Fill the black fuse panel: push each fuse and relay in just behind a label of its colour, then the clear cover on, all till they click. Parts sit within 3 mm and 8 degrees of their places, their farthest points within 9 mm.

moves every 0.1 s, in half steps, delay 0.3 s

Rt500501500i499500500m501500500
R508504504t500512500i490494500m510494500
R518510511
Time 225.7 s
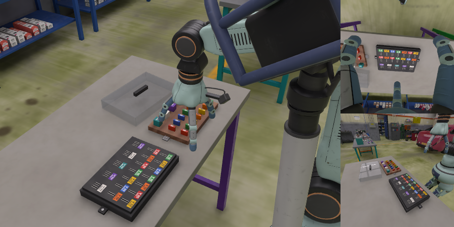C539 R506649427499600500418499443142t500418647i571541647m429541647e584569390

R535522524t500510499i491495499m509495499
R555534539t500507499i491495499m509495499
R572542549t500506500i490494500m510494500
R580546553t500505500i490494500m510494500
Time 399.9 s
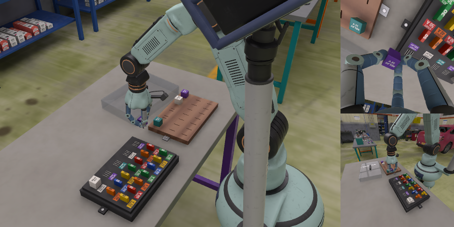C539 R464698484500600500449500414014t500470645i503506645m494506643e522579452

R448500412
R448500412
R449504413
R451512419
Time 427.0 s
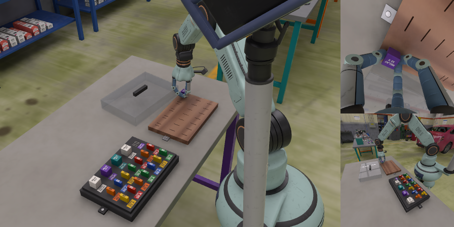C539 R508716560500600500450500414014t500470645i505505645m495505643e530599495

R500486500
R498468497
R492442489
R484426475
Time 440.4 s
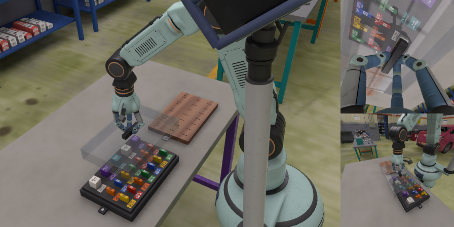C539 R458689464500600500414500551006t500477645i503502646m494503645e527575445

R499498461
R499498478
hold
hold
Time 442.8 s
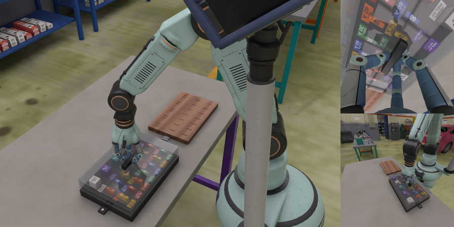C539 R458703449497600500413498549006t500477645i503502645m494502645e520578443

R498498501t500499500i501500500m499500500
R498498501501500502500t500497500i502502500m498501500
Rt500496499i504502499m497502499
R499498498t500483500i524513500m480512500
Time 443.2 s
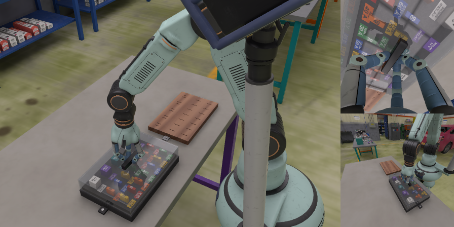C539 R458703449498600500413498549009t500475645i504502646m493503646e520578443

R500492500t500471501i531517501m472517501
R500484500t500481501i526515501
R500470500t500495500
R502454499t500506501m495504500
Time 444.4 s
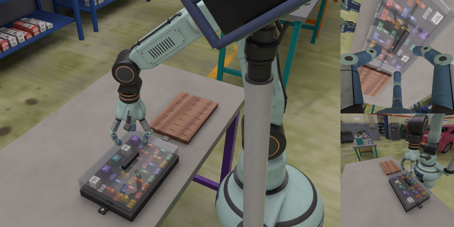C539 R467676448496600500413497549070t500457646i537521647m463521647e544570439

hold
R503500500
hold
hold
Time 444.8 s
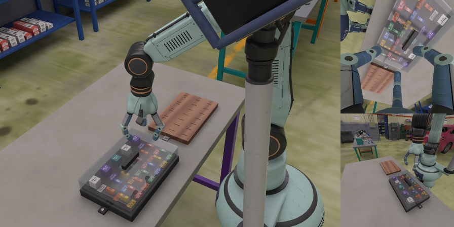C539 R473673447497600500413497549070t500457646i537521647m463521647e551569438

hold
hold
hold
hold
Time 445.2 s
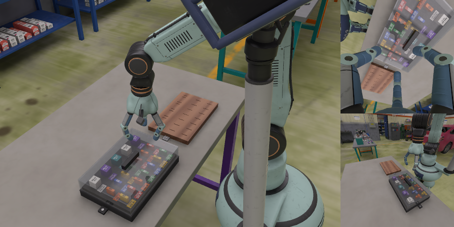C539 R473673447497600500413497549070t500457646i537521647m463521647e551569438

hold
hold
hold
hold
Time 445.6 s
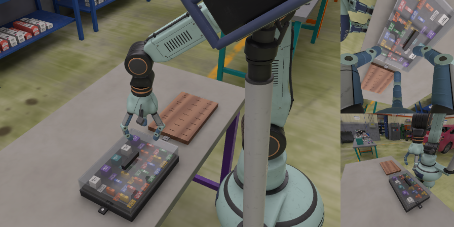C539 R473673447497600500413497549070t500457646i537521647m463521647e551569438

done
